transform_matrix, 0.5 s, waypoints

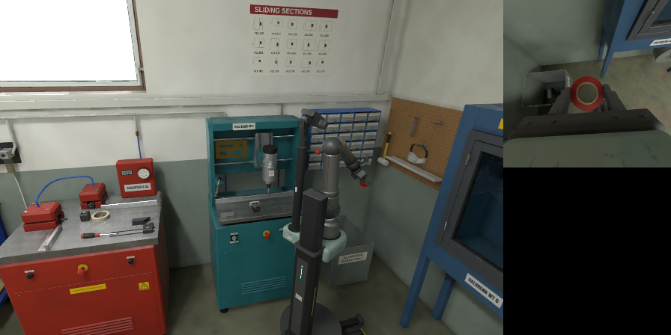R 444 -6 287, 54 -32 -78, -51 -86 0, 60. Base. Camera -1261 -699 1061, 64 67 -38, 73 -69 2
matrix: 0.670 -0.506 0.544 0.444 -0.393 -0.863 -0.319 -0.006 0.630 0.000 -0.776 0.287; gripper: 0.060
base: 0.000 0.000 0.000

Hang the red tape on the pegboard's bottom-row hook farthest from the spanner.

matrix: 0.670 -0.506 0.544 0.445 -0.393 -0.863 -0.318 -0.006 0.630 0.000 -0.776 0.287; gripper: 0.050
base: 0.107 -0.060 -0.091
